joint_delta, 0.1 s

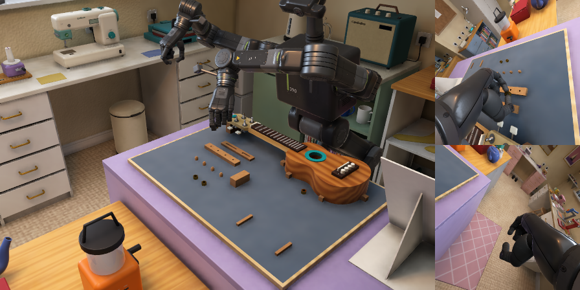R joints 121 81 -72 114 -92 92 -148, 425 -386 179, 0 0 -100, 100 0 0, 10, tips 18 29 107, 18 65 107, 6 44 74, -10 40 66, -22 39 59. L joints 128 6 -106 90 83 -95 116, 528 2 83, 3 2 -100, -81 -59 -3, 3, tips 18 -34 106, 19 -58 108, 7 -45 62, -10 -42 56, -22 -41 51. Torso joints 166. Base. Camera 1245 871 686, -55 -66 -51, -77 64 -1

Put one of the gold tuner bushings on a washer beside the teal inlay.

R499500499500499498500501t500500499i500500500m500500500r500500500l500500499 L529497537580550441590498t501495498i501506497m500500500r500500500l501501500 B500500500
